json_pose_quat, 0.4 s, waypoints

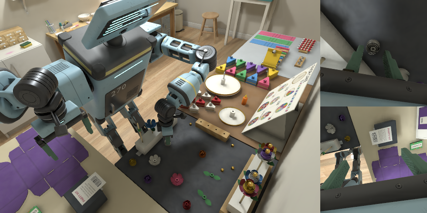R 321 -381 364, 0 0 -100, 0 -100 0, 110. L 377 -17 44, 0 0 -100, 71 -71 0, 41. Base. Camera 772 -450 819, -51 52 -68, 76 65 -7
{"right": {"position": [0.321, -0.381, 0.364], "rotation": [0.000, -1.000, 0.000, -0.001], "gripper": 0.110}, "left": {"position": [0.377, -0.017, 0.044], "rotation": [0.000, 0.923, 0.384, 0.001], "gripper": 0.041}, "base": [0.000, 0.000, 0.000]}

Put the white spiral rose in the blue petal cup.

{"left": {"position": [0.376, -0.016, 0.024], "rotation": [-0.001, 0.924, 0.383, 0.001], "gripper": 0.036}}
